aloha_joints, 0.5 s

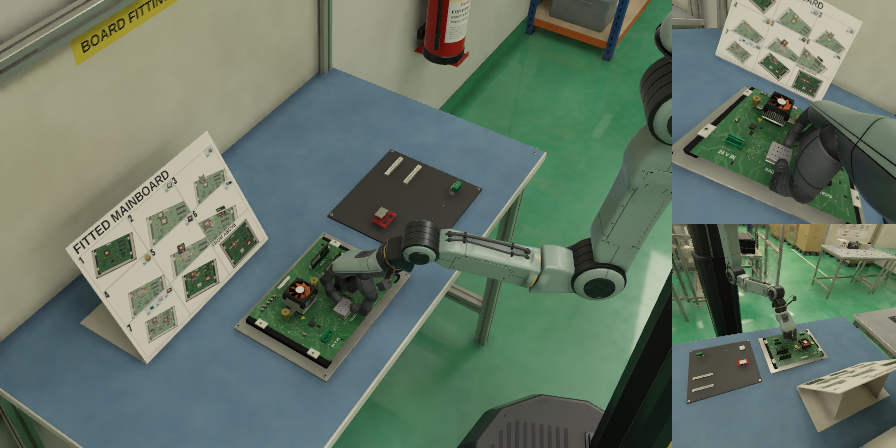R joints -3 0 102 -9 -63 35, 600 27 32, 11 20 -97, 89 -45 1, 13, tips 22 33 129, 23 77 131, 8 54 75, -13 51 67. Torso joints 766. Camera 454 1084 1387, 11 -69 -72, -99 -16 1
[-0.051, -0.004, 1.780, -0.163, -1.108, 0.617, 0.11, 0.022, 0.033, 0.129, 0.023, 0.077, 0.131, 0.008, 0.054, 0.075, -0.013, 0.051, 0.067, 0.766]

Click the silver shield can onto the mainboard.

[-0.032, -0.023, 1.762, -0.116, -1.039, 0.610, 0.00, 0.024, 0.047, 0.123, 0.025, 0.064, 0.125, 0.008, 0.054, 0.075, -0.013, 0.051, 0.067, 0.766]
